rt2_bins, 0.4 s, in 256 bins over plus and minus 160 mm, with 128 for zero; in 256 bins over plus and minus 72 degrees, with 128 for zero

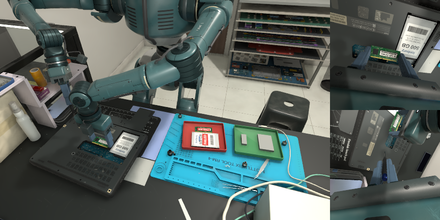R 416 -197 170, 32 26 -91, 73 55 41, 10. L 464 -66 60, -2 0 -100, 5 100 0, 66. Base. Camera 824 327 625, -69 -28 -67, -35 94 -3

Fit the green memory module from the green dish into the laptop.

0 128 128 128 128 128 128 255 139 104 118 128 128 128 115 128 128 128
